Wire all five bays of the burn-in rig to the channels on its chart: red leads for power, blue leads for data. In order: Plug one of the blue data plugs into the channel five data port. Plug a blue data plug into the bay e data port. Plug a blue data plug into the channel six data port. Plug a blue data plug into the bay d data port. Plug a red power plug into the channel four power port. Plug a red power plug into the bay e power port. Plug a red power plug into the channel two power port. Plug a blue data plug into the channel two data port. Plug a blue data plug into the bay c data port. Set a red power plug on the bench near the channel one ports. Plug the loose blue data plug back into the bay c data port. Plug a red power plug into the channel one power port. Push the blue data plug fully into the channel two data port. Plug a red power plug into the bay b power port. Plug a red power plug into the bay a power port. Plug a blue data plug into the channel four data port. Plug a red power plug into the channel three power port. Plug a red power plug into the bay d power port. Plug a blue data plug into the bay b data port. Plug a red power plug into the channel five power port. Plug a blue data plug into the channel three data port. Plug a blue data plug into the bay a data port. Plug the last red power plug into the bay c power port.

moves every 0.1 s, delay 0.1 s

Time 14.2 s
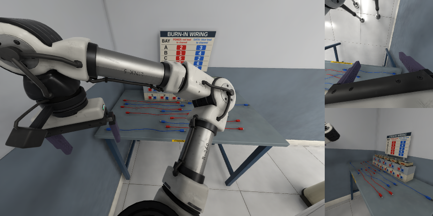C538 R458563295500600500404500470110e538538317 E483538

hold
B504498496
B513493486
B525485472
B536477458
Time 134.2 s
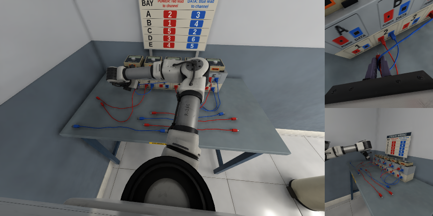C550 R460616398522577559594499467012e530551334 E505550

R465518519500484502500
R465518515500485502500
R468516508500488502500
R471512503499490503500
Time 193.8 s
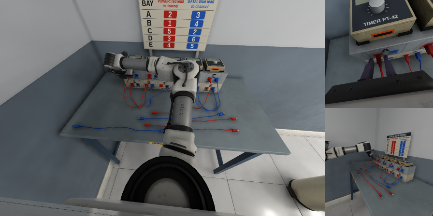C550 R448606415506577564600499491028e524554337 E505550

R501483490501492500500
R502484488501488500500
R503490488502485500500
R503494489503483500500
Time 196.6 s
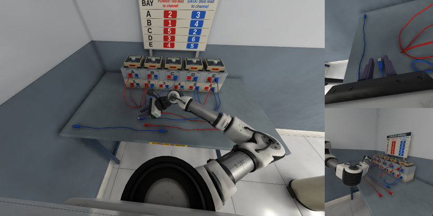C550 R472623345419559498498500600028e586592286 E505550

R501507499500497500500
R500504499
hold
hold
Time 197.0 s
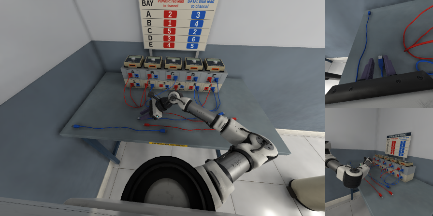C550 R472626344419558493492500600028e585595286 E505550

hold
R500505501500502500500
R500510501500505500500
R500512500
R500511499
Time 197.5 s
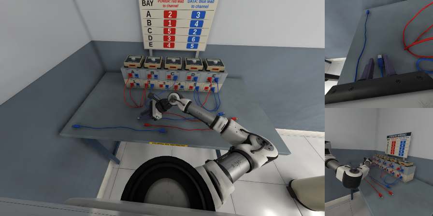C550 R472628344419558496495500600028e586595285 E505550

R501508500
R501505500
R500502500
hold
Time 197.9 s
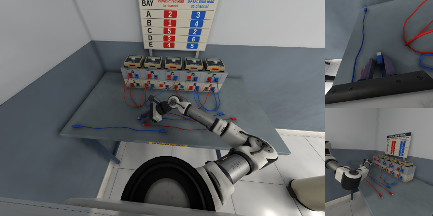C550 R472632344419558497496500600028e586597284 E505550

R500501500500500500472
hold
hold
hold
hold
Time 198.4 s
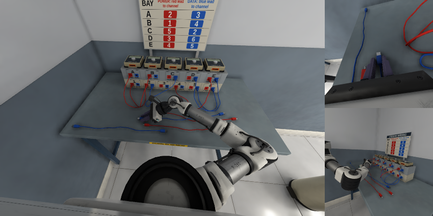C550 R472632344419558497496500600015e586597284 E505550

hold
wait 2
R501491502500502500500
R505481503500504500500
R512474506500508500500
